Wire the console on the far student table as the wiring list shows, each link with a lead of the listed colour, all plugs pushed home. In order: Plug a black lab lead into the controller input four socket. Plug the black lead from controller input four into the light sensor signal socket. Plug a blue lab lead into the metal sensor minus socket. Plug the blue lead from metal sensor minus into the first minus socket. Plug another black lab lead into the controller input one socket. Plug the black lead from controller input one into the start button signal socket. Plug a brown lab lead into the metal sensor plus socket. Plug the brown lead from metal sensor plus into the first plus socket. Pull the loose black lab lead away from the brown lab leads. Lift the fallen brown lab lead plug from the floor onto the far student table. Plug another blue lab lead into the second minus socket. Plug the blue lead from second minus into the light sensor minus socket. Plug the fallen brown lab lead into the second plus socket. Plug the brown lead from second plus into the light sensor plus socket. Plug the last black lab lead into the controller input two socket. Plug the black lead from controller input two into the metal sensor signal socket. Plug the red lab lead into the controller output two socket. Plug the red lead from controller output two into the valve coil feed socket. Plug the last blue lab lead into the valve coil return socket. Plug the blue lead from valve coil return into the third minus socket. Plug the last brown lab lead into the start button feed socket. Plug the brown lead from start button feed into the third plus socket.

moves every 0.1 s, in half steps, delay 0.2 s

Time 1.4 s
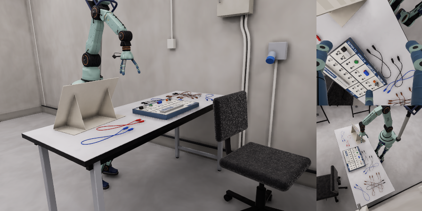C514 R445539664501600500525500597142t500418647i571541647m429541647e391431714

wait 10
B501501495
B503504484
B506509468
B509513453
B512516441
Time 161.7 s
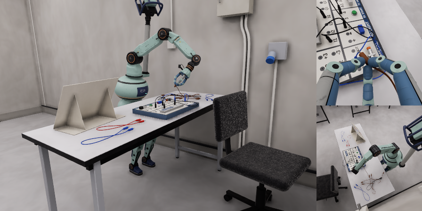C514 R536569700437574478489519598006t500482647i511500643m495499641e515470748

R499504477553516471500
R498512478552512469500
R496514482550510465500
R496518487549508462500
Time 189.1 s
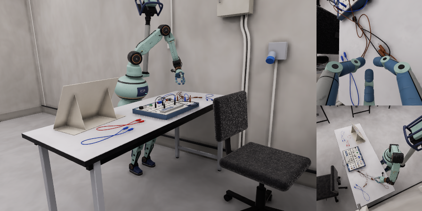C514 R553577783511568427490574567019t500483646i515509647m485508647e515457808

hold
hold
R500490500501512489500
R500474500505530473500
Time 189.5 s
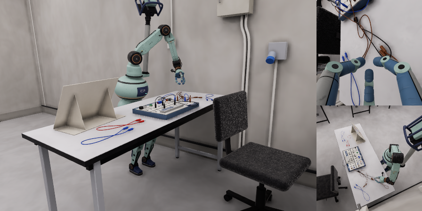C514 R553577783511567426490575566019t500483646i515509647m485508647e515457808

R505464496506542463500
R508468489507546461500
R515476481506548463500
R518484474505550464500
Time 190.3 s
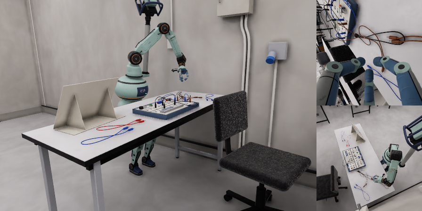C514 R557568776499568427562558553019t500483646i515509647m485508647e513454802

R521500468500550466500
R522500471500550466500
R522500471499550468500
R521500468498550470500
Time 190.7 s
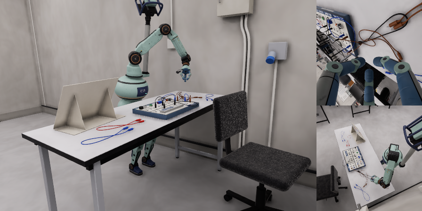C514 R562568770488571430590538523019t500483646i515509647m485508647e516457797

R521502468496550469500
R521502468496552469500
R521502468496552469500
R522500466494552468500
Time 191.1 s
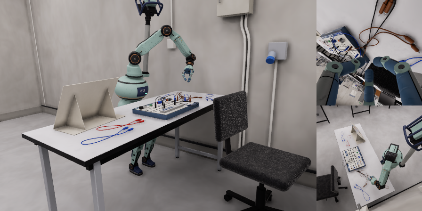C514 R566568763479573435598515486019t500483646i515509647m485508647e520460792

R521500468493552469500
R521502468493552469500
R521502468493550469500
R522500466493552469500
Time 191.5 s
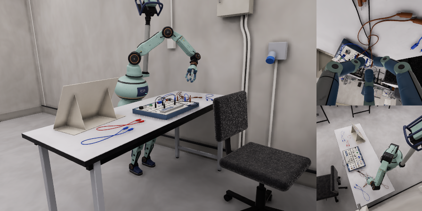C514 R570569756472576442585492448019t500483646i515509647m485508647e522464787

R521500468492554471500
R521500468493552474500
R522502466493552474500
R522502466492554473500
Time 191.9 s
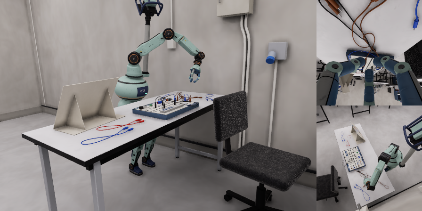C514 R574569750468580449558475423019t500483646i515509647m485508647e525468782

R522500466492554473500
R520502465492554473500
R520502465492554476500
R520502465492554476500
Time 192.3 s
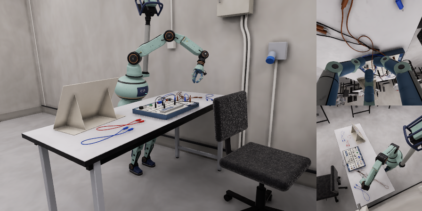C514 R580569742465584460511461409019t500483646i515509647m485508647e527473776

R522500466492554476500
R523500465491556477500
R521502464493556478500
R523502465493556478500
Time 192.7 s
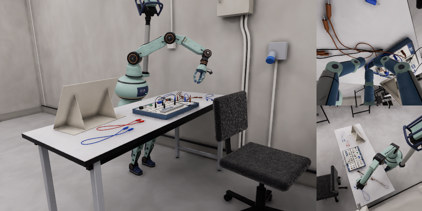C514 R584569736465588468472458414019t500483646i515509647m485508647e528477770

R521500464493556478500
R521502464493556478500
R516502474495542484500
hold
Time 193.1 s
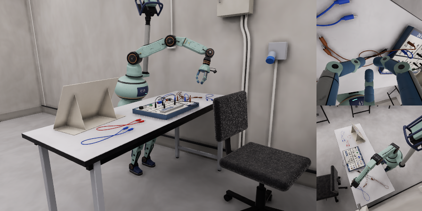C514 R589569727469593479428463441019t500483646i515509647m485508647e529484763

hold
R502498501500500500500
hold
B499500500
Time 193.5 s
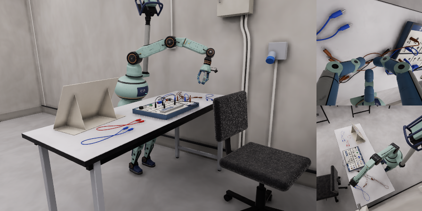C514 R590570725471594482419466452019t500483646i515509647m485508647e529486761

B491499500
R499500502 B478498500
B464497499
B452497499
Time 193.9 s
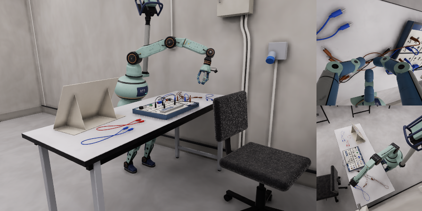C514 R589570726470594482419466452019t500483646i515509647m485508647e528487762

B445496499
B441496500
B441495500
B445496499
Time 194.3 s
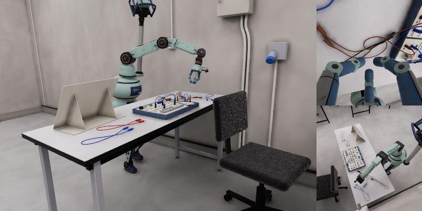C514 R571570738471594482419466452019t500483646i515509647m485508647e513487772

B453496499
B465497499
B478498500
hold
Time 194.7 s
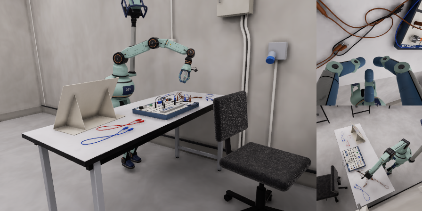C514 R552569751471594482419466452019t500483646i515509647m485508647e493486786

hold
R504510497 B500500500
R502536496
R501564498
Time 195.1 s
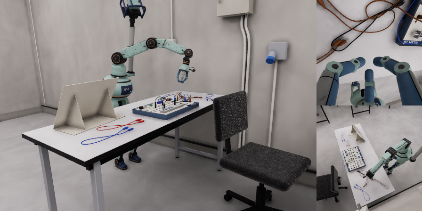C514 R550570753471594482419466452019t500483646i515509647m485508647e488486789

R505584496
R508586493
R505586494
R502578496500498500500
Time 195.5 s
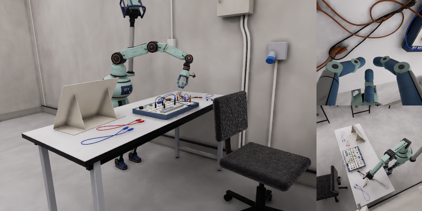C514 R550584752470594482419465452019t500483646i515509647m485508647e490494788

R501548498
R501518498
hold
hold
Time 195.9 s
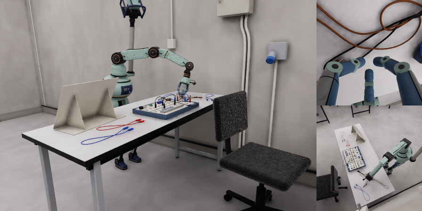C514 R551597752470594482420465452019t500483646i515509647m485508647e492507788

R495518504
R492536507
R493536505
R496526503
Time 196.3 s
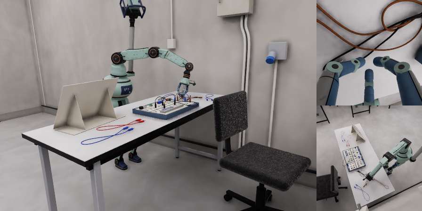C514 R550600752470594482420465452019t500483646i515509647m485508647e492507788

R499518502
R497512501
R487506503
R472504506
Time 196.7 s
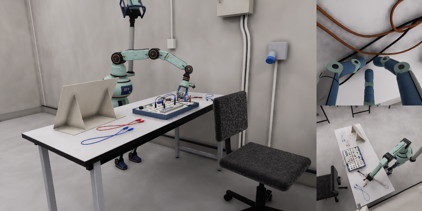C514 R549605753470594482420465452018t500484646i515509647m485508647e493510788

R466504509502498501500t500497502
R462504512502494501500t500496503
R451502515502494501500t500495503
R439502518500494500500
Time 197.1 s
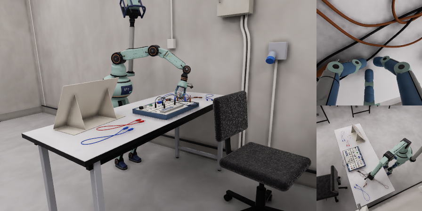C514 R544605754471594482420466451017t500486645i515509647m485508647e492503787

R432502519499492502500t500494503
R430504518501492503500t500494503
R429504515501492503500t500493503
R428504512502492501500
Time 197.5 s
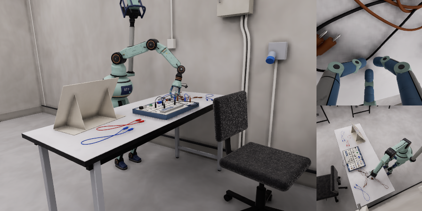C514 R532605758472594480423466446017t500485646i515509647m485508647e489489788

R427504510502494501500t500493502
R427504505501494503500t500493502
R427504503501492503500
R428504501501492503500
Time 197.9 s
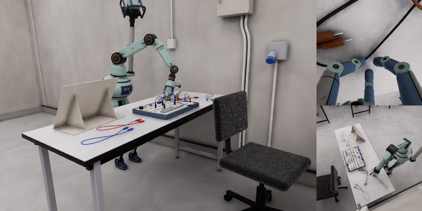C514 R517605760474594479426467442019t500483647i515509647m485508647e484478788

R428504496501494503500
R429504493501494503500
R429504490499492502500
R428504487499492502500
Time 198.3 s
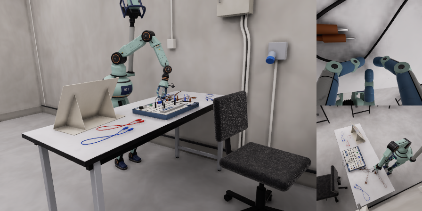C514 R503605760475594478429466438020t500481647i515509647m485508647e479471787

R430504484501492503500t500497502
R432504478501492503500
R433504472501494503500
R439504470499494502500
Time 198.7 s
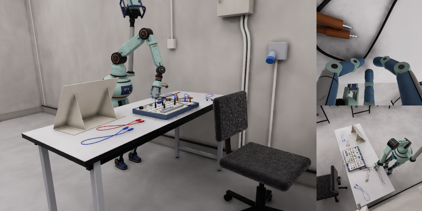C514 R488605757476594476433466434020t500481647i515509647m485508647e474466783

R463504481t500498501
R484504492
hold
hold
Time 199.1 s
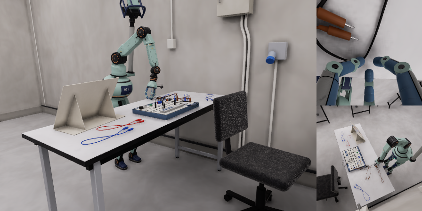C514 R479605752477594475435467432020t500481647i515509647m485508647e470463779

Rt500499501
hold
R498504499
R503502499
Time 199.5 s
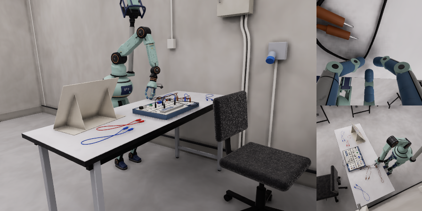C514 R479605752477594475435466432019t500482647i515509647m485508647e470463779

R508498497
R511486497
R508472497t500499500
R504454500t500501499
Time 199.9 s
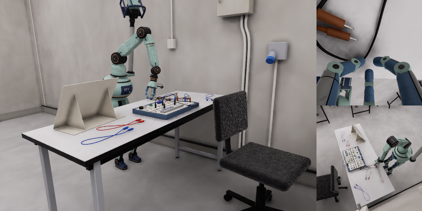C514 R479605752476594475435466432019t500482648i515509647m485508647e470464779

R499440497t500502499
R484434483499510502500
R466432469498524504500
R463434463499536502500
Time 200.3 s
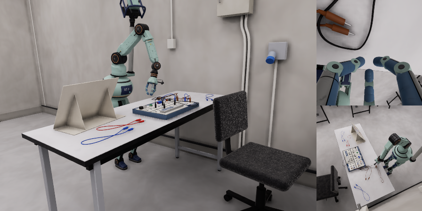C514 R480594751476594475435466432019t500482647i515509647m485508647e465457782

R463436463499542502500
R466442466500544500500
R469448468500540500500
R482468479502524501500
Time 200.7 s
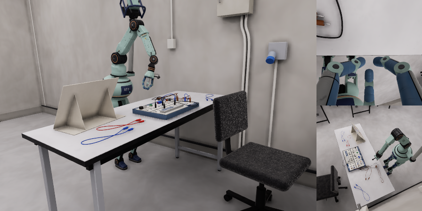C514 R471579744470594482419465453019t500483647i515509647m485508647e455448781

hold
R502500501500502500500
R502500501
R502500501500496500500
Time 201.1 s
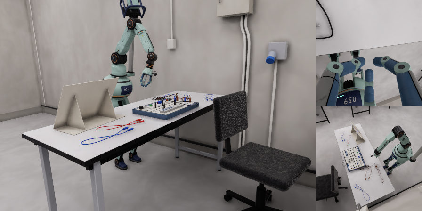C514 R468574740468594488413466465019t500483647i515509647m485508647e449445781

R509506509510476498500
R518512518520456497500
R522514523523446494500
R524516524523442494500
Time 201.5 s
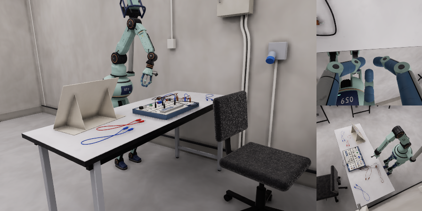C514 R469575742470595489417469453019t500483647i515509647m485508647e449445781

R524516524522442493500
R524516524522442493500
R522514523520444492500
R522514523518442491500
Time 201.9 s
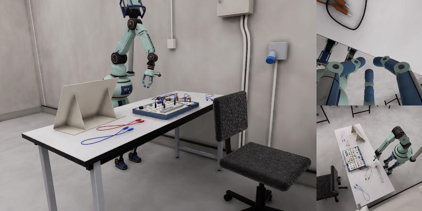C514 R475578747478597493445482419019t500483647i515509647m485508647e451445781

R524516524515442492500
R524516524514442491500
R525518522514440491500
R523518521514440491500
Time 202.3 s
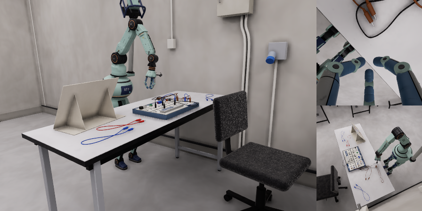C514 R480582752486599498484495401019t500483647i515509647m485508647e452446781

R520520522512440490500
R518524521510440489500
R518528518509440491500
R515532515509444491500
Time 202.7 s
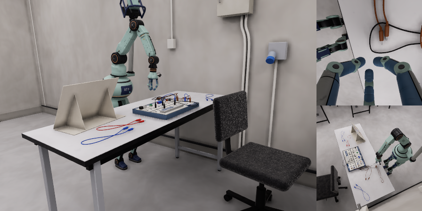C514 R486586757493600501530503405019t500483647i515509647m485508647e455448781

R509546509505464494500
R503552504501486498500
R501536503500496500500
R500512500
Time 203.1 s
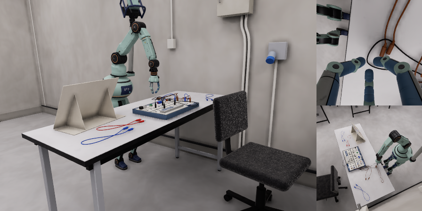C514 R488595760496600504559506419019t500483647i515509647m485508647e459453779

hold
hold
R514518512496506495500
R527534521493512492500
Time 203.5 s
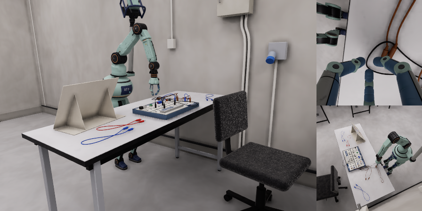C514 R488597760496600504560505420019t500483647i515509647m485508647e461456777

R520536517494508495500
R506528505
R500518500
R500510500
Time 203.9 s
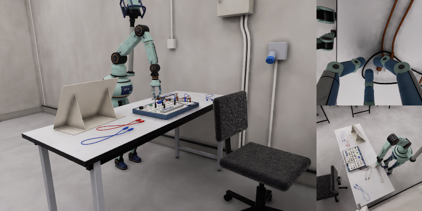C514 R492604763500600500555500417019t500483647i515509647m485508647e466459778

R500506500
hold
hold
hold
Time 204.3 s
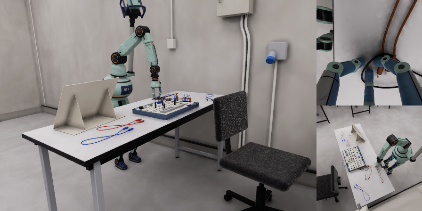C514 R492606763500600500555500417019t500483647i515509647m485508647e467462777

hold
Rt500506500i495497500m505497500
hold
Rt500506500i495497500m505497500
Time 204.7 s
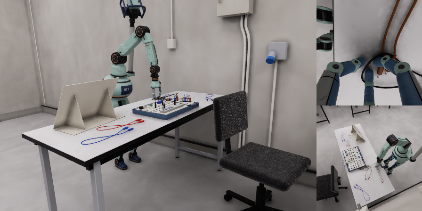C514 R492606763500600500556500417019t500483647i515509647m485508647e467462777

Rt500506499i495497499m505497499
Rt500506499i495497499m506497499
Rt500506499i494497499
Rt500506499m506497499
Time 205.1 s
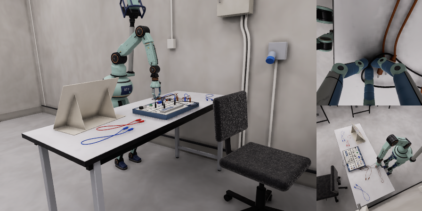C514 R492606763500600500556500417007t500490647i510506647m489506647e467462777

Rt500507499i494496499m507496499
Rt500505498i494496497m506496497
Rt500511494i487492492m513492492
Rt500516491i480488487m520488487
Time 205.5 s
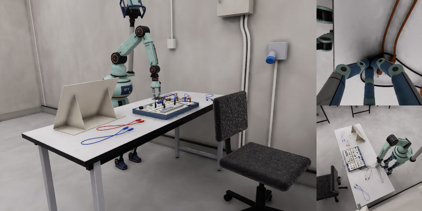C514 R492606763500600500556500417004t500492648i509506648m491506649e467462777

Rt500518490i479488486m521488486
Rt500517491
Ri480489487
hold
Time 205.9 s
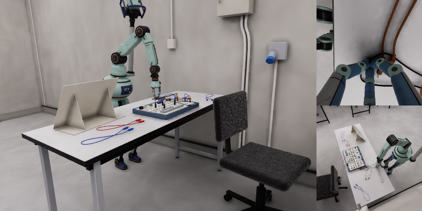C514 R492606763500600500556500417000t500494647i507504647m494505647e467462777

hold
hold
hold
hold
